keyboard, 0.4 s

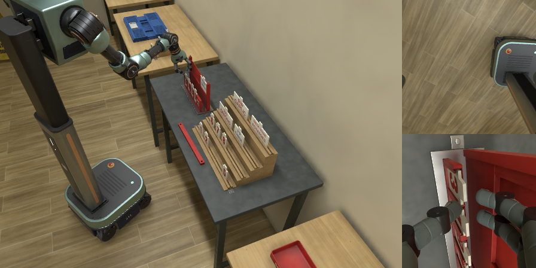R -96 1025 1537, 32 94 13, 88 -34 34, 14, tips 0 -16 145, 12 15 147, -12 15 147. L -755 804 1834, 0 100 0, 76 0 -65, 126, tips 0 75 145, 12 -74 147, -12 -74 147. Base. Camera 1983, 0 71 70, 100 0 0

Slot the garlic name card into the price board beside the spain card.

R> d30 r49 s72 k1 j2
